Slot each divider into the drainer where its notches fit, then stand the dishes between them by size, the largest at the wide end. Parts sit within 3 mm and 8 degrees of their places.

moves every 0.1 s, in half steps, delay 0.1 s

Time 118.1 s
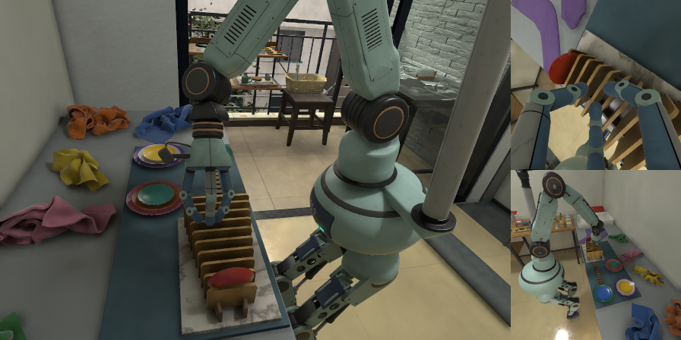C532 R486600363509584447481554582024t500480647i518510647m482510647e535482416

R444500586510502501500
R444500586510502501500
R444504584508504501500
R444508584508504501500
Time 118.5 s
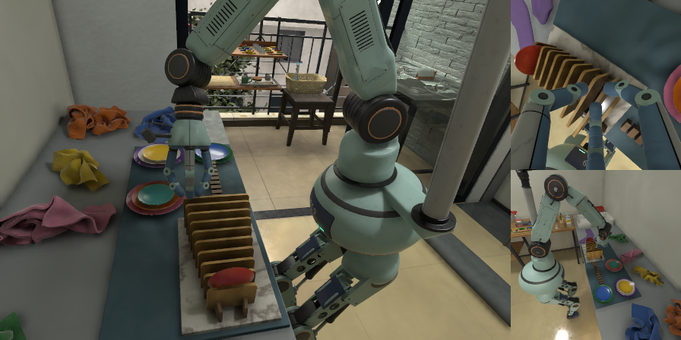C532 R472600384507588453482548586024t500480647i518510647m482510647e530484421

R444516584510504501500
R444522584510504501500
R446532580510502501500
R448540578510502501500
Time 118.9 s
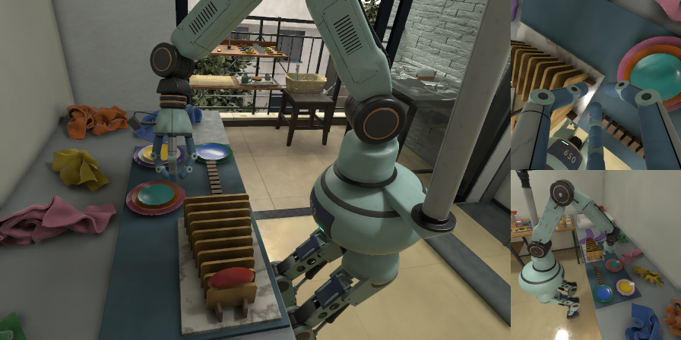C532 R459603403506591458485542589024t500480647i518510647m482510647e522489426

R450546575510504501500
R453548571508504501500
R462542559506502500500
R471532544506502500500
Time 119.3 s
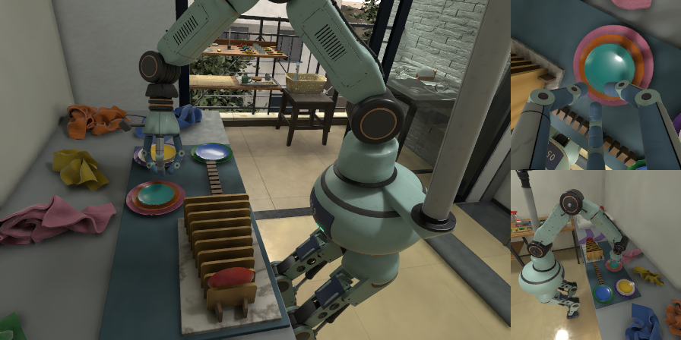C532 R448613420505593464487537592024t500480647i518510647m482510647e511498433

R484516523
hold
hold
hold
